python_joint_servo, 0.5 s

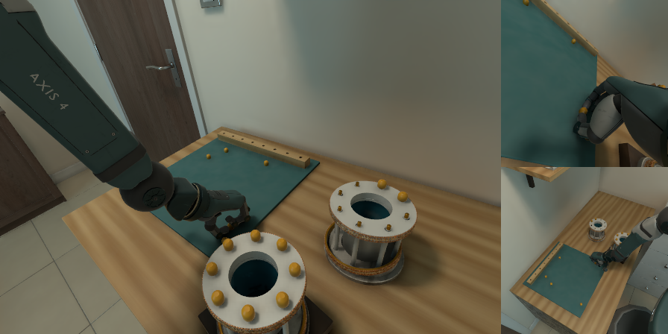R joints 3 40 124 -23 0, 560 -7 5, 4 0 -100, 100 -5 4, 3, tips 17 32 107, 18 58 109, 7 43 74. Torso joints 619. Base. Camera 403 -362 425, 44 70 -57, 79 -61 -13
arm.servo_j([0.044, 0.694, 2.170, -0.405, 0.002])
arm.gripper.move(0.003)
arm.move_thumb(0.017, 0.032, 0.107)
arm.move_index(0.018, 0.058, 0.109)
arm.move_middle(0.007, 0.043, 0.074)
torso.move(0.619)
base.move(0.000, 0.000, 0.000)

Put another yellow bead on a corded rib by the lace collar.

arm.servo_j([0.046, 0.656, 2.182, -0.378, 0.000])
arm.gripper.move(0.000)
arm.move_thumb(0.017, 0.035, 0.106)
arm.move_index(0.018, 0.055, 0.108)
arm.move_middle(0.007, 0.043, 0.068)
